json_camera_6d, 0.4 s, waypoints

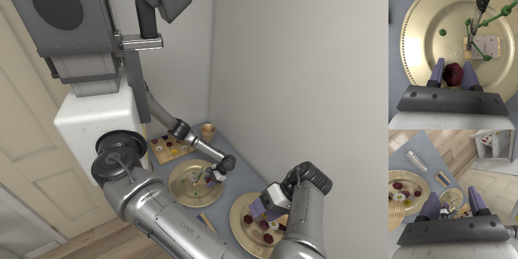R 208 253 571, -56 69 45, -81 -38 -44, 60. L 82 300 1078, -62 70 36, -29 -63 72, 37. Base. Camera 975, 0 -75 -66
{"right": {"position": [0.208, 0.253, 0.571], "rotation": [0.135, 0.615, -0.777, -0.814, -0.377, -0.441], "gripper": 0.060}, "left": {"position": [0.082, 0.300, 1.078], "rotation": [-0.734, -0.341, -0.588, -0.287, -0.629, 0.722], "gripper": 0.037}, "base": [0.000, 0.000, 0.000]}

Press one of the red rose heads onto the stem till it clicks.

{"right": {"position": [0.208, 0.253, 0.571], "rotation": [0.135, 0.615, -0.777, -0.814, -0.377, -0.441], "gripper": 0.060}, "left": {"position": [0.082, 0.302, 1.080], "rotation": [-0.734, -0.341, -0.588, -0.286, -0.629, 0.722], "gripper": 0.037}, "base": [0.000, 0.000, 0.000]}
